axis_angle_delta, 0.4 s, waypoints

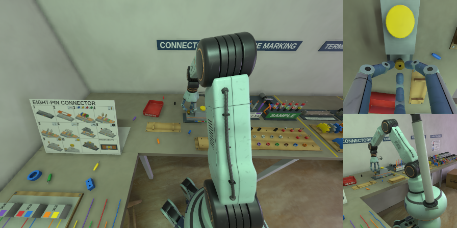R 356 -330 87, -1 0 -100, -24 97 0, 26, tips 0 -22 147, 18 10 146, -18 10 146. Base. Head -45 45. Camera 39 153 609, 50 -50 -71, -70 -71 0

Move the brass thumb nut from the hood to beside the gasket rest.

position: 0.0 0.0 -1.7; rotation: 0.12 0.12 0.98 0.2; gripper: 2.3; thumb: 0.0 0.3 0.0; index: -0.1 0.0 0.0; middle: 0.1 -0.1 0.0
base: 0.0 0.0 0.0
